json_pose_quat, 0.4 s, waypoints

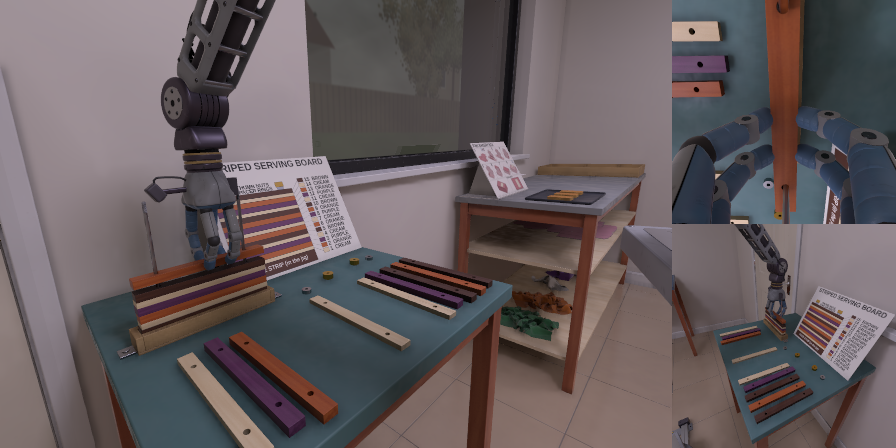R 840 -39 954, -1 1 -100, 96 -29 -1, 16, tips 18 -15 146, 18 17 146, -18 16 145, -18 -15 145. Base. Camera 385 331 1132, 48 -85 -23, -87 -49 -4
{"arm": {"position": [0.840, -0.039, 0.954], "rotation": [0.006, -0.803, -0.596, 0.002], "gripper": 0.016, "thumb": [0.018, -0.015, 0.146], "index": [0.018, 0.017, 0.146], "middle": [-0.018, 0.016, 0.145], "ring": [-0.018, -0.015, 0.145]}, "base": [0.000, 0.000, 0.000]}

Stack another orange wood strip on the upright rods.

{"arm": {"position": [0.841, -0.039, 0.944], "rotation": [0.005, -0.803, -0.597, 0.001], "gripper": 0.001, "thumb": [0.018, 0.007, 0.135], "index": [0.018, -0.015, 0.129], "middle": [-0.018, -0.014, 0.130], "ring": [-0.018, 0.013, 0.130]}}
